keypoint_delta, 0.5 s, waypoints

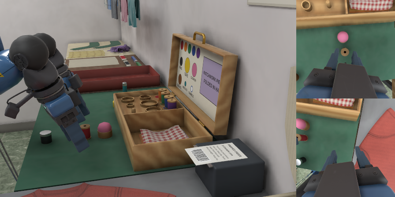R -177 323 702, 29 94 18, 51 0 -86, 60. L -206 342 910, 41 91 -2, -7 1 -100, 42. Base. Camera 1177, -1 31 95, 100 3 0

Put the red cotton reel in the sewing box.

R500500500 L504534501499500500500501500 B500500500
